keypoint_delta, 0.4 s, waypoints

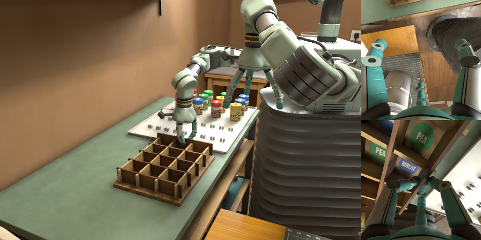R 16 528 1093, 1 100 0, 43 -1 90, 0, tips 0 -11 145, 5 5 144, -4 5 144. L 199 267 820, 0 100 0, 7 0 100, 142, tips 0 82 147, 71 -41 147, -71 -41 147. Base. Camera 594, 0 37 93, 100 0 0

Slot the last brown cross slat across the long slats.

R500512500483500466516500535t500529479i467480466m532480466 L500500501500500499500500499 B500500499
